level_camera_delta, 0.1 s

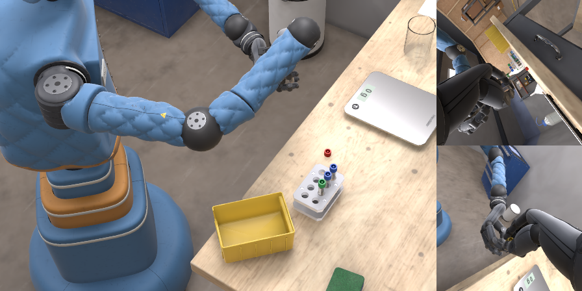R 77 1267 1246, 0 100 0, -10 0 100, 5, tips 18 37 123, 24 55 124, 6 61 123, -14 43 56. L 98 1329 1262, 93 0 -37, 37 0 93, 0, tips 23 -50 117, 25 -67 124, 6 -34 90, -14 -66 121. Camera 1409, -6 78 62, 100 7 0

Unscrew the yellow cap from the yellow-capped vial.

R505499499500496500495t499525489i500490496m500479488r500500500 L496501500499501500501t503483490i499518493m500493509r501514494
